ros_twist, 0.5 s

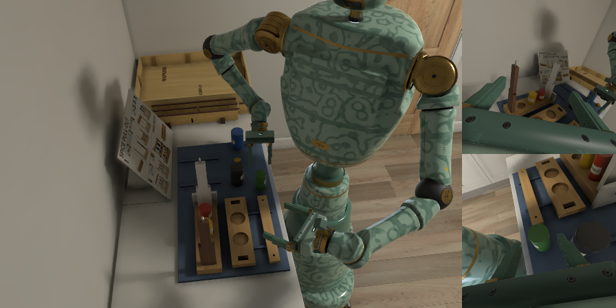R 104 -241 122, 61 39 -69, 55 -84 1, 63. L 454 19 330, 0 -99 -11, -100 0 -1, 110. Base. Camera 1071 305 1250, -58 -41 -70, -55 84 -3

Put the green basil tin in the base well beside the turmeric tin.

right_twist: {linear: {x: 0.012, y: 0.010, z: -0.035}, angular: {x: 0.01, y: 0.01, z: 0.02}}
right_gripper: {position: 0.063}
left_twist: {linear: {x: 0.000, y: 0.000, z: 0.000}, angular: {x: 0.00, y: 0.00, z: 0.00}}
left_gripper: {position: 0.110}
cmd_vel: {linear: {x: 0.000, y: 0.000}, angular: {z: 0.000}}
